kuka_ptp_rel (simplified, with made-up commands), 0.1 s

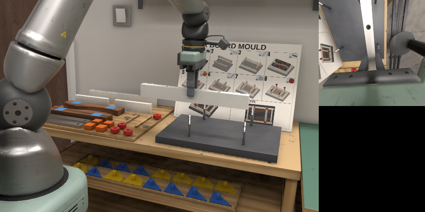R joints 49 23 29 101 -12 58 -105, 484 -224 159, 0 1 -100, -100 2 0, 20. Torso joints 473. Base. Camera -430 -472 375, 90 35 -27, 36 -93 2

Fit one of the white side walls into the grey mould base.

PTP_REL {A1 1.58, A2 0.89, A3 -0.77, A4 -1.34, A5 -0.40, A6 0.59, A7 -2.51}
GRIP(0.0)
